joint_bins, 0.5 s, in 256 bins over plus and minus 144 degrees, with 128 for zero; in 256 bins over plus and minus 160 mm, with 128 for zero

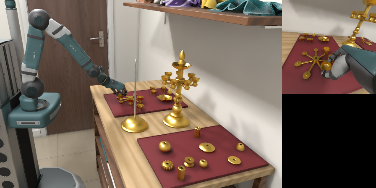R joints -16 7 138 -12 43, 504 167 69, 16 48 -87, 96 -29 2, 20, tips 15 23 124, 15 71 125, 6 45 62. Torso joints 472. Base. Camera 561 -1132 619, 5 92 -39, 100 -4 3

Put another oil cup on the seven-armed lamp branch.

128 129 128 128 128 12 128 128 128 128 128 128 128 128 128 128 128 128 128
